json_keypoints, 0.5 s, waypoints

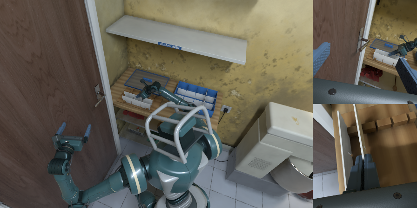R 670 -43 78, 50 47 -73, 69 -72 0, 2. L 326 395 344, 90 -44 -7, -44 -90 -5, 110. Base. Camera -285 297 1066, 61 -32 -73, -42 -91 5
{"right": {"points": [610.0, -99.7, 165.5, 662.3, -34.9, 78.3, 677.5, -50.9, 78.4]}, "left": {"points": [218.7, 447.1, 352.2, 297.6, 336.3, 340.7, 355.0, 452.8, 346.8]}, "base": [0.0, 0.0, 0.000]}

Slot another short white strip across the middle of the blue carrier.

{"right": {"points": [590.4, -129.9, 247.9, 651.5, -73.7, 160.7, 663.3, -90.0, 160.7]}, "left": {"points": [218.4, 447.2, 352.2, 297.3, 336.4, 340.7, 354.7, 452.9, 346.8]}, "base": [0.0, -0.1, 0.000]}
